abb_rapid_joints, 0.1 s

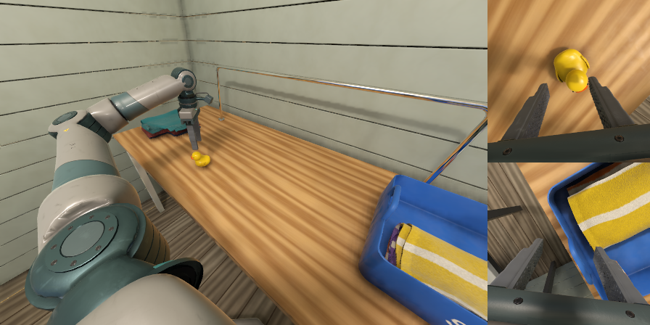R joints 120 63 -96 98 -73 109 -107, 539 -444 243, 0 0 -100, 60 80 0, 80. L joints 94 88 -78 98 92 -105 -36, 447 639 120, 0 1 -100, -73 -68 -1, 63. Torso joints 563. Base. Head 42 38. Camera 118 58 501, 59 53 -62, 67 -74 0
T_ROB_R: MoveAbsJ [120.3,63.3,-96.2,97.9,-73.4,108.5,-106.9], vmax, fine, tool0;
T_ROB_R: g_MoveTo 79.9;
T_ROB_L: MoveAbsJ [93.8,87.7,-77.9,98.2,92.1,-105.3,-36.4], vmax, fine, tool0;
T_ROB_L: g_MoveTo 62.6;
Set_torso [562.7];
Set_base [0.0,0.0,0.0];
Set_head [41.9,37.9];

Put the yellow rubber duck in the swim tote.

T_ROB_L: MoveAbsJ [93.0,88.9,-77.8,99.4,92.7,-105.1,-26.3], vmax, fine, tool0;
T_ROB_L: g_MoveTo 66.1;
Set_base [0.0,0.1,0.0];
